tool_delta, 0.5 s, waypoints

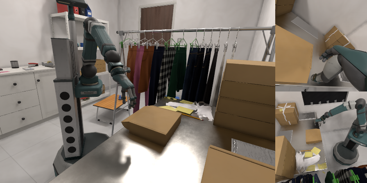R -37 253 605, 5 99 -9, 55 -11 -83, 60, tips 15 9 124, 21 84 125, 4 84 125. Camera 396, 1 31 95, 100 -3 0

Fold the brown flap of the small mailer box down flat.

R603477538497502481500t500500500i500500500m500500500
